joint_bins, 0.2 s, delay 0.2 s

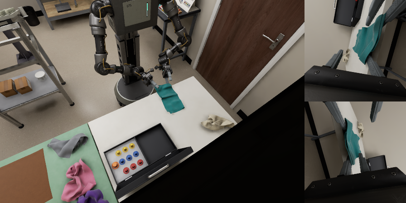R joints 34 22 -98 95 63 -32 -56, 552 -53 865, 94 31 -16, 17 0 98, 22. L joints 37 22 -98 98 62 -36 -57, 564 49 892, 94 -31 -16, -17 0 -98, 73. Torso joints 789. Base. Camera 1175 -499 1835, -46 30 -84, 49 87 5

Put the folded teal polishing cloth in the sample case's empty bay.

128 128 128 127 128 128 129 39 125 128 127 131 132 129 123 169 128 128 128 128
